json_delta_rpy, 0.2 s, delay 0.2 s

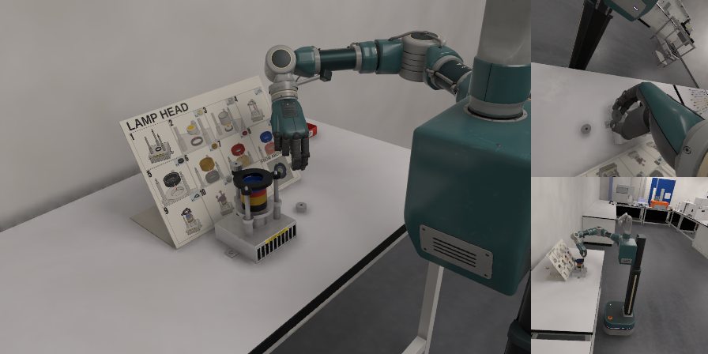R 475 -74 148, 0 1 -100, -81 59 0, 18, tips 15 29 124, 24 62 126, 6 60 125, -10 43 56, -22 42 51. Base. Camera -158 661 643, 62 -62 -48, -72 -69 -4

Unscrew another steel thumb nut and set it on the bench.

{"arm": {"position": {"x": 4.2, "y": -29.6, "z": -32.6}, "rotation": {"roll": 0.1, "pitch": -0.4, "yaw": -14.7}, "grip": 0.03}}
